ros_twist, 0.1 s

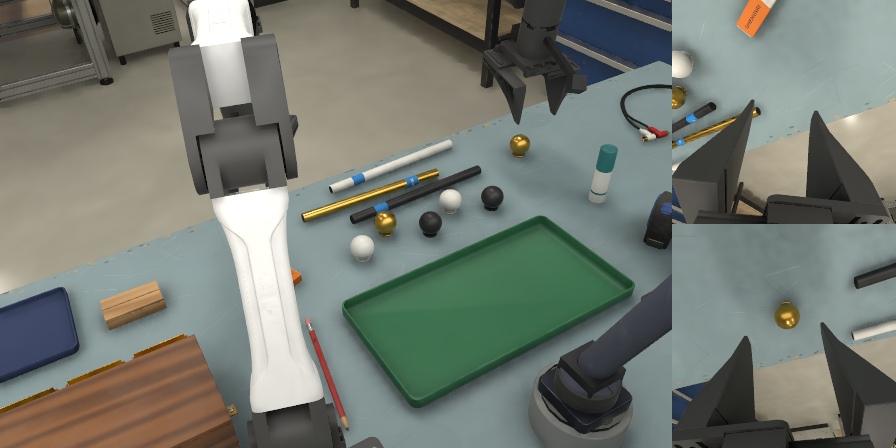R 416 -294 100, 14 -2 -99, 14 99 0, 66. L 436 197 114, 4 -10 -99, 67 74 -5, 54. Camera -239 373 614, 71 -31 -63, -46 -89 -7

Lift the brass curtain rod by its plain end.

right_twist: {linear: {x: 0.013, y: -0.001, z: -0.025}, angular: {x: -0.03, y: -0.13, z: -0.18}}
right_gripper: {position: 0.063}
left_twist: {linear: {x: 0.037, y: -0.089, z: -0.019}, angular: {x: -0.09, y: -0.11, z: -0.62}}
left_gripper: {position: 0.051}
